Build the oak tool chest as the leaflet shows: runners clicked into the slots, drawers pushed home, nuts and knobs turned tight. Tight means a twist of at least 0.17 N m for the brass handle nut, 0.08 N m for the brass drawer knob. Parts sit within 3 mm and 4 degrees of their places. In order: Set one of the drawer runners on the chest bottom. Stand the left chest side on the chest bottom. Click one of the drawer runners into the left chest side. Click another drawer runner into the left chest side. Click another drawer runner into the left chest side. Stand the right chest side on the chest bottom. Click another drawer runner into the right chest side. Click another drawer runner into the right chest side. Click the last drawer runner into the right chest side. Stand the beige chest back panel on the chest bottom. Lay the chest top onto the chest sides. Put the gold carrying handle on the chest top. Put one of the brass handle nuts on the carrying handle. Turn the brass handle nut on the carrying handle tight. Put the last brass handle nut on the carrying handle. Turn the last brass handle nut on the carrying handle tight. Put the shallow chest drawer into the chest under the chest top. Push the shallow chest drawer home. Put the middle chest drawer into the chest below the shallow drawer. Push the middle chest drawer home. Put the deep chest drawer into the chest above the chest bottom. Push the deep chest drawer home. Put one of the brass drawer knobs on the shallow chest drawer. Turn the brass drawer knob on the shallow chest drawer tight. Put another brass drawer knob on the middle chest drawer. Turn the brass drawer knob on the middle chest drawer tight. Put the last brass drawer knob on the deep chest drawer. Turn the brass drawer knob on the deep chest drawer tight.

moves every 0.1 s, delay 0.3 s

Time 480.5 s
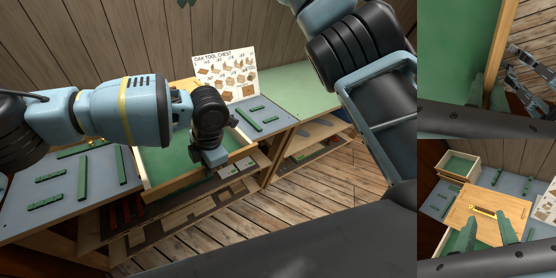C545 R487514386439573531545500589034e557521321 L500601318498600501550501413012e429537290 E486545

L498499503e499497499
Le501498500
L500498501
hold
L499498502
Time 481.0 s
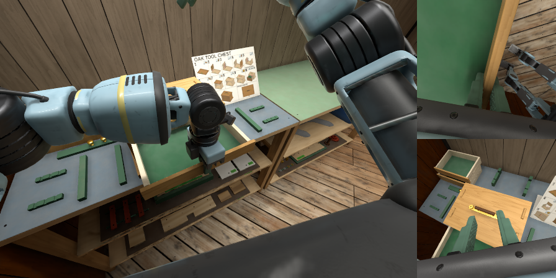C545 R487514386439573531545500589034e557521321 L498601320499600501550501413012e429537290 E486545

L495498508
L491498517
L487498525
L485498530
L483498532
